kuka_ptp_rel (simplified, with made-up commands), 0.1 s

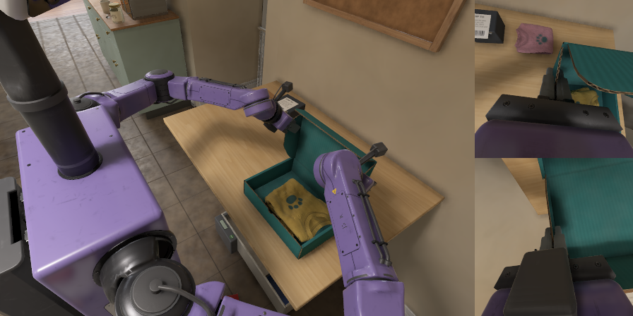R joints 79 53 100 109 22 80 39, 629 -197 236, 73 2 -69, -3 100 0, 7. L joints 78 34 102 101 14 88 39, 638 81 236, 73 -6 -68, -8 -100 0, 7. Torso joints 838. Base. Camera 97 -404 795, 39 59 -71, 83 -55 0

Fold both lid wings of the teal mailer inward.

R: PTP_REL {A1 0.71, A2 -1.43, A3 -0.73, A4 -0.65, A5 -1.67, A6 2.88, A7 1.83}
R: GRIP(4.6)
L: PTP_REL {A1 0.74, A2 -1.52, A3 -0.81, A4 -1.11, A5 -1.41, A6 2.55, A7 1.87}
